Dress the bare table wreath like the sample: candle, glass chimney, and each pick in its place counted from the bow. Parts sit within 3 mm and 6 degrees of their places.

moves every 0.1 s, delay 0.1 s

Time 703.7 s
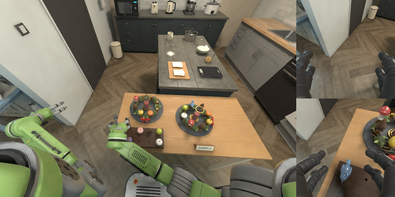C551 R454670331479571568596500529079t518453647i518548647m482548647r482452647e533634250 L348645344463557573589500545126t518574647i518426647m482426647r482574647e430641260 E503550

R501528499t500511500i500488500m500489500r500511500
R501522498t500510500i500488500m500488500r500512500
R501513499t500512500i500488500m500488500r500512500
R501506499t500512500i500488500m500488500r500513500
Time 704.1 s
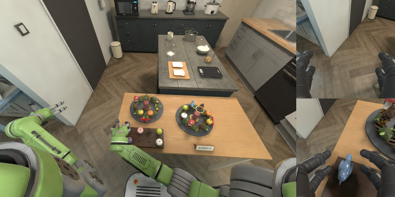C551 R454680331479571568596500529051t518466647i518534647m482534647r482466647e534636249 L348645344463557573589500545126t518574647i518426647m482426647r482574647e430641260 E503550

Rt500513500i500487500m500487500r500513500
Ri500488500m500487500r500512500
Rt500505498i500494498m500493498r500506498
Rt500507497i500490496m500490496r500511496
